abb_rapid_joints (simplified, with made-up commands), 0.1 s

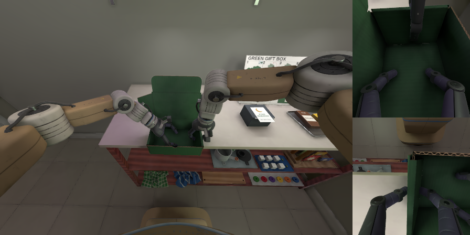R joints 102 7 -111 84 -69 7 79, 438 -109 834, 9 2 -100, 3 100 2, 18, tips 0 -12 143, 0 23 145. L joints 78 17 -88 72 -52 14 141, 450 6 817, -2 -66 -75, -100 4 0, 62, tips 0 39 146, 0 -39 146. Torso joints 441. Base. Head 0 45. Camera 107 3 1313, 70 0 -71, 0 -100 0
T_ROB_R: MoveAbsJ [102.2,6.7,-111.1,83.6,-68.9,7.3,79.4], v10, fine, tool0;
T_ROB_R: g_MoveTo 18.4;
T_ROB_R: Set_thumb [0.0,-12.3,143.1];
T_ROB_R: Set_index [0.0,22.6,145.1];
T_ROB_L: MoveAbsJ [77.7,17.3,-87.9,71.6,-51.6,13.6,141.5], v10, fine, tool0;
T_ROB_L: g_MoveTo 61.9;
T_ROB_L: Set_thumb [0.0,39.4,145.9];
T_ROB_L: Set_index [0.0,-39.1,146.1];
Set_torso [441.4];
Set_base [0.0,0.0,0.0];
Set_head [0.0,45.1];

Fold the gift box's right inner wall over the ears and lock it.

T_ROB_R: MoveAbsJ [102.3,6.7,-111.7,83.3,-69.6,7.4,79.1], v60, fine, tool0;
T_ROB_R: g_MoveTo 3.6;
T_ROB_R: Set_thumb [0.0,0.0,136.4];
T_ROB_R: Set_index [0.0,-9.5,131.1];
T_ROB_L: MoveAbsJ [77.1,16.8,-88.7,71.0,-51.5,12.8,141.0], v100, fine, tool0;
T_ROB_L: g_MoveTo 62.8;
T_ROB_L: Set_thumb [0.0,39.3,146.7];
T_ROB_L: Set_index [0.0,-40.5,146.7];
Set_base [0.0,-0.1,0.0];
